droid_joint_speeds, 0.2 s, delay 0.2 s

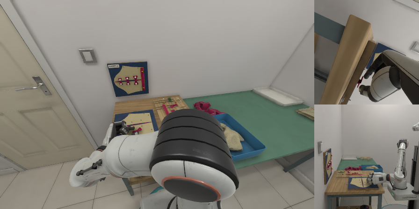R joints -62 6 131 -112 98 25, 462 178 46, 41 -88 -25, 91 42 0, 11, tips 22 43 176, 22 89 178, 9 62 106, -14 57 94, -30 56 84. Torso joints 271. Base. Head -14 37. Camera 25 137 553, 78 -19 -60, -24 -97 0

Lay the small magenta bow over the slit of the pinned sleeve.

[-0.01, -0.22, 0.39, -0.25, -0.25, 0.28, 0.92, 0.000, 0.000, 0.000, 0.000, 0.000, 0.000, 0.000, 0.000, 0.000, 0.000, 0.000, 0.000, 0.000, 0.000, 0.000, 0.000, 0.000, 0.000, 0.00, 0.00, 0.00]
